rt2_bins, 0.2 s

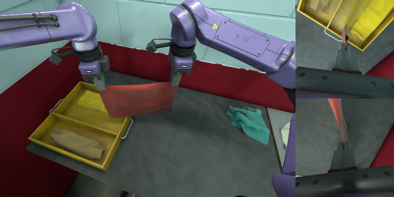R 476 -119 292, 0 0 -100, 100 3 0, 3. L 468 142 291, 0 0 -100, 100 3 0, 3. Base. Head -3 52. Camera 126 -4 642, 62 -3 -78, -5 -100 0

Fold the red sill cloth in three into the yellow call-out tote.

0 129 135 129 128 128 124 241 133 135 128 128 128 124 255 128 128 128 128 128
